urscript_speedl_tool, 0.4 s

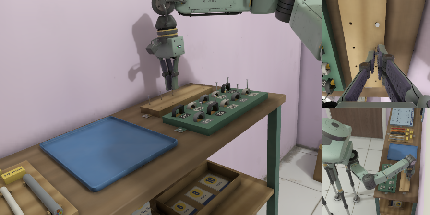R 12 213 813, 0 100 0, -69 0 72, 5. Base. Camera 268, -4 33 94, 99 13 0

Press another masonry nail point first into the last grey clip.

speedl(in_tool([0.000, 0.000, -0.056, 0.00, 0.00, 0.00]), a=5)
rq_move(255)
set_base([0.000, 0.000, 0.000])
